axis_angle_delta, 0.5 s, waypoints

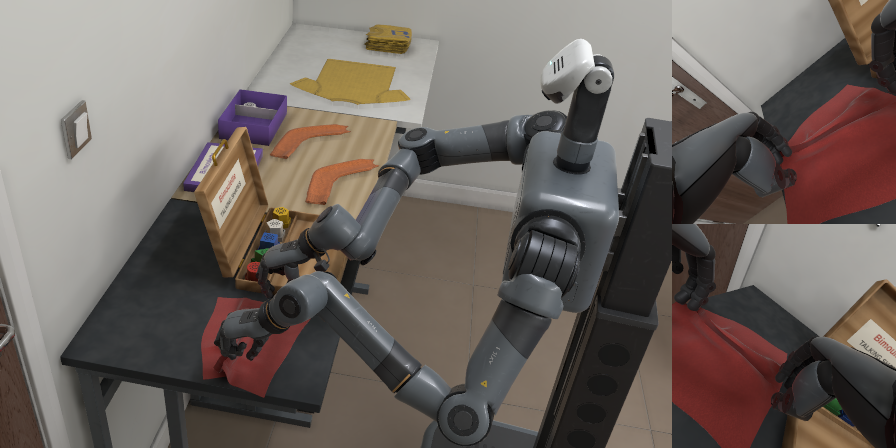R 588 124 60, 7 3 -100, 100 6 7, 15, tips 17 31 123, 25 62 125, 6 62 125, -13 40 66. L 590 315 59, 8 -3 -100, -99 -6 -8, 17, tips 17 -31 123, 25 -65 124, 6 -63 124, -13 -40 66. Base. Camera 181 1256 1102, 20 -79 -58, -96 -28 5

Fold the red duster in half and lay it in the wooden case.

right position: -3.8 -0.3 -3.4; rotation: -0.10 0.97 -0.20 2.2; gripper: 1.1; thumb: 0.0 0.2 0.0; index: 0.0 -0.1 0.0; middle: 0.0 -0.1 0.0; ring: 0.0 0.0 0.1
left position: -2.9 0.0 -3.5; rotation: -0.07 1.00 -0.01 2.0; gripper: 1.1; thumb: 0.0 -0.3 0.0; index: 0.0 0.3 0.0; middle: 0.0 0.3 0.0; ring: 0.0 0.0 -0.1
base: 0.0 0.0 0.0
